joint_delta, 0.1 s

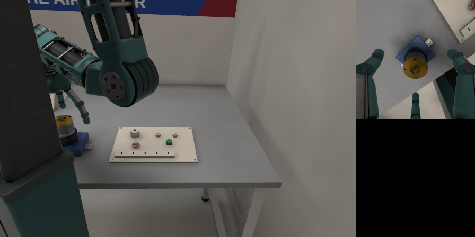R joints -91 -26 130 -26 -74 -138, 123 199 117, -1 0 -100, -65 -76 1, 148, tips 0 -82 153, 71 41 153, -72 41 153. Torso joints 826. Base. Camera -259 -414 485, 76 42 -49, 50 -86 4

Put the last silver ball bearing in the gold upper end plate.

Rt500496500i502501499m498501499 B500500500
